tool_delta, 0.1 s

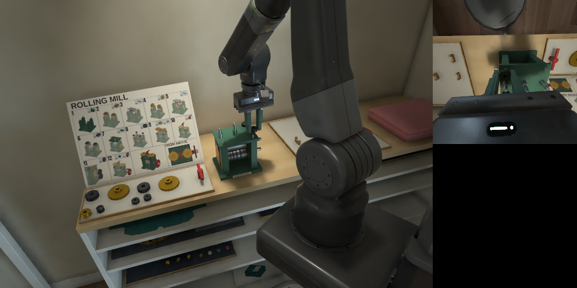R 78 456 767, -1 100 0, -95 0 -31, 24. Camera 629, -5 55 83, 100 9 0

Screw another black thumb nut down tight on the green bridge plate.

R500500500501500500476
